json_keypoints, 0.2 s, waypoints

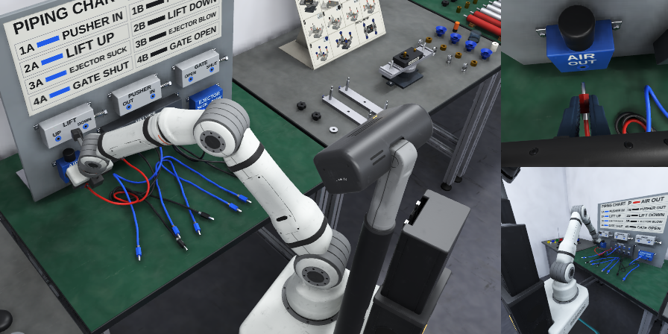R 733 104 75, 48 -12 -87, -26 -97 0, 11. Base. Camera -219 809 1222, 37 -62 -69, -83 -55 4
{"arm": {"points": [675.7, 118.8, 179.0, 737.2, 119.0, 74.8, 729.0, 88.7, 74.7]}, "base": [0.0, 0.0, 0.000]}

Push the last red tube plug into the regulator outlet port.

{"arm": {"points": [681.8, 116.8, 179.7, 741.8, 111.5, 75.5, 736.7, 92.2, 75.4]}, "base": [-0.1, 0.0, 0.000]}
